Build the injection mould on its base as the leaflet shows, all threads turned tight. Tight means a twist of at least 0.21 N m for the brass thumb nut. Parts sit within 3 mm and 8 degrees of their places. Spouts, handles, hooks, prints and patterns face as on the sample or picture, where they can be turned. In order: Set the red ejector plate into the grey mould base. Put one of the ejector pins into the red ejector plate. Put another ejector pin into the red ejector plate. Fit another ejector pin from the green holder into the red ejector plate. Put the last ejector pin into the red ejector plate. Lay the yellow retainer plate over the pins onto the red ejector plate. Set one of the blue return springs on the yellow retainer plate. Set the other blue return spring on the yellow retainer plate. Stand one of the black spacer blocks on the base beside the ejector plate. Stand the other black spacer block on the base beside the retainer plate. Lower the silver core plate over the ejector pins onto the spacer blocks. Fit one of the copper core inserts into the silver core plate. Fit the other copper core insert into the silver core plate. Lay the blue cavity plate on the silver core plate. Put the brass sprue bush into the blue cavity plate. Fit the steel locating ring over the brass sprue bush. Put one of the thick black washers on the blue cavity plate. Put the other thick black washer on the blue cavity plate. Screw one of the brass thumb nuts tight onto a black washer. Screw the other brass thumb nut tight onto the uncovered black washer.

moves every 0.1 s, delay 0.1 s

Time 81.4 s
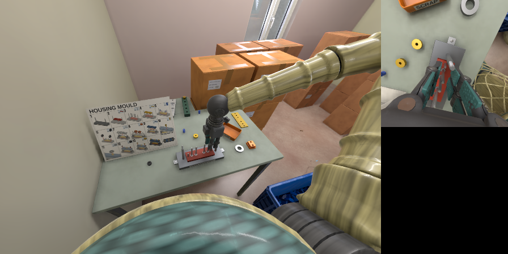C546 R525632351500600500530500404027e632520334 E487546

R522488514500488500539
R527494518500486500500
R529498522500484500500
R530501523500483499500
R530503524500482499500
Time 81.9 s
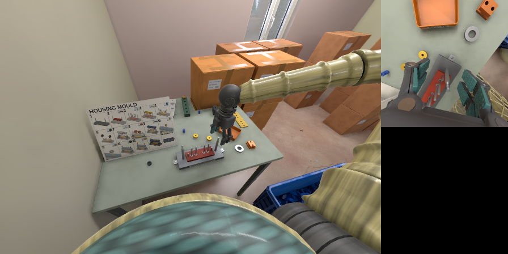C546 R536627359499600500550500413074e644527325 E487546

R529505526500482500500
R528506527500483500500
R526507528501483499500
R524507528501482499500
R523508529501482499500
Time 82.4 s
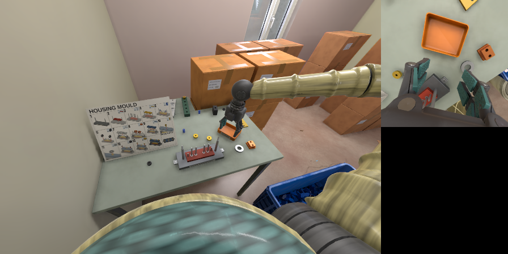C546 R554631375499600500578500437074e655539318 E487546

R523508531501482499500
R522508531500482500500
R520508532500481500500
R520508532501481500500
R521508532501482499500
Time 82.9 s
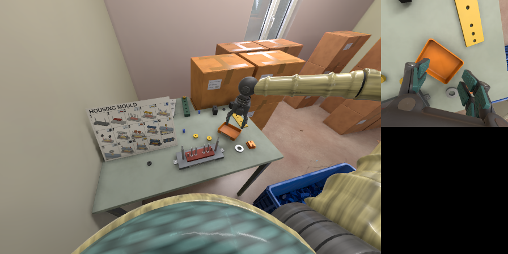C546 R565635391499600499594500465074e655542319 E487546

R521508531501482499500
R520509531501482500500
R520509531500482500500
R519509528500483500500
R516509526501484500500
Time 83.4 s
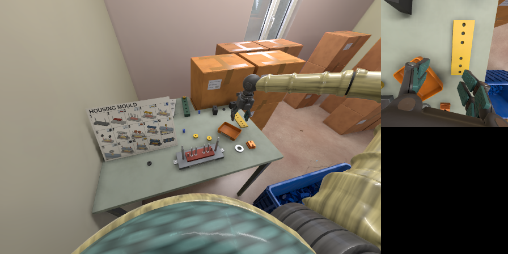C546 R578640410499600499600501503074e652545324 E487546

R514509524501486499500
R511510519501489499500
R507510512501493500500
R504509506501496500500
R501506502
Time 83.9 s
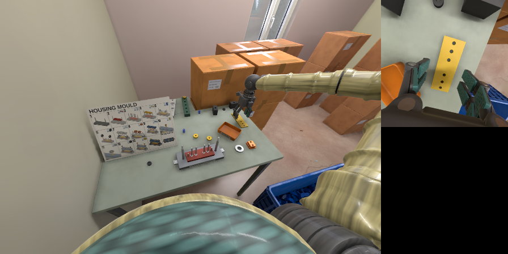C546 R584645420500600499597501523074e650546328 E487546

R499503500
R499501499
hold
hold
hold
